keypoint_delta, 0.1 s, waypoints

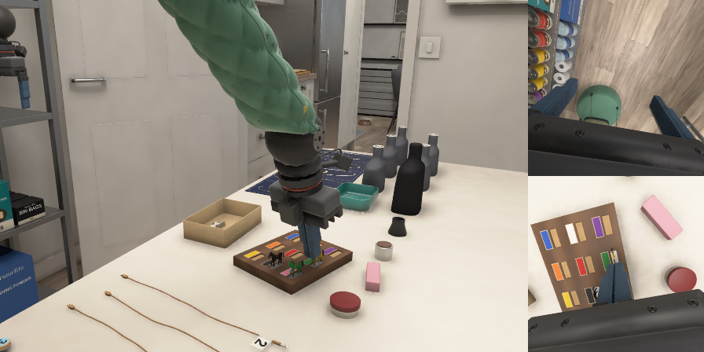R 85 343 704, 18 97 18, 71 0 -70, 1. L -691 183 1253, 0 100 0, 94 0 -34, 110. Camera 393, 0 29 96, 100 -1 0

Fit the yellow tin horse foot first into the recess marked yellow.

R500500499503500498497500504 L500500500501500499501500500
